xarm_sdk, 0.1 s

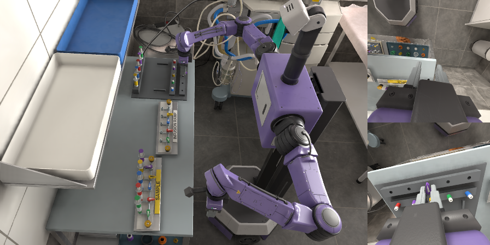R 458 -396 58, 0 0 -100, 5 100 0, 14. L 359 440 162, 0 0 -100, 12 99 0, 38. Camera 496 864 1159, -3 -63 -78, -100 0 4
right.set_servo_cartesian([458.0, -396.1, 57.8, 179.8, 0.0, 177.3])
right.set_gripper_position(126)
left.set_servo_cartesian([359.5, 439.7, 162.2, 180.0, 0.2, 173.0])
left.set_gripper_position(346)

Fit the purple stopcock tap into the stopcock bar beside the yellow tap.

right.set_servo_cartesian([463.7, -374.5, 82.7, 179.8, 0.0, 163.3])
right.set_gripper_position(103)
left.set_servo_cartesian([359.5, 440.0, 162.1, 180.0, 0.3, 173.0])
